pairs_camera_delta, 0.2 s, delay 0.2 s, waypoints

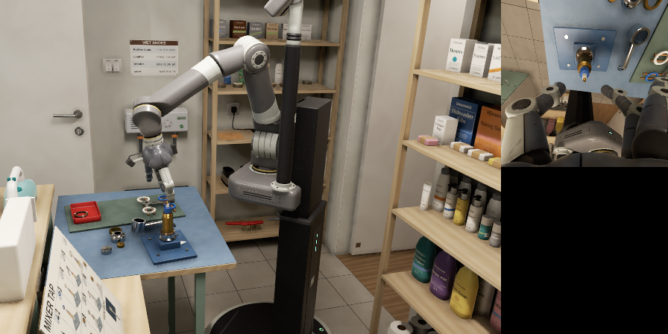R -282 80 1602, 15 89 42, -41 -33 85, 65, tips 0 -47 176, 30 121 161, 0 41 178, -30 124 157. Base. Camera 834, 5 -94 -33

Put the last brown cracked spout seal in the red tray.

position x=-1 y=+27 z=+11 rotation rx=-0.2 ry=-0.2 rz=-0.1 grip=-2 thumb thumb_x=+0 thumb_y=+3 thumb_z=+0 index index_x=+0 index_y=+4 index_z=-4 middle middle_x=+0 middle_y=+1 middle_z=+0 ring ring_x=+0 ring_y=+0 ring_z=+1 | base forward=+0 left=+0 turn_left=+0.0
